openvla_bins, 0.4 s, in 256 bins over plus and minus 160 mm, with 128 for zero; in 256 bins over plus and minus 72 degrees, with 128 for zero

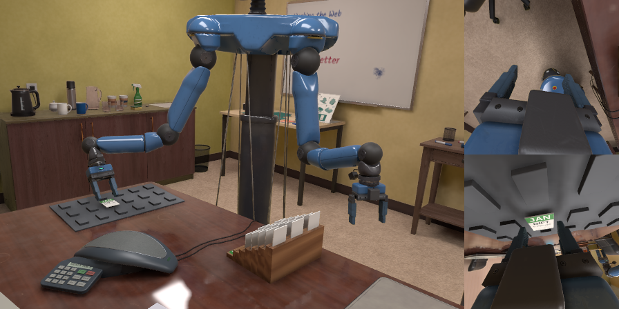R -502 164 1494, 38 90 -23, 74 -14 66, 61. L 453 217 1248, 1 99 16, -99 3 -10, 94. Base. Camera 598, 3 -97 -25

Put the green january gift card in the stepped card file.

128 140 132 128 128 128 133 128 128 128 128 128 128 255 128 128 128
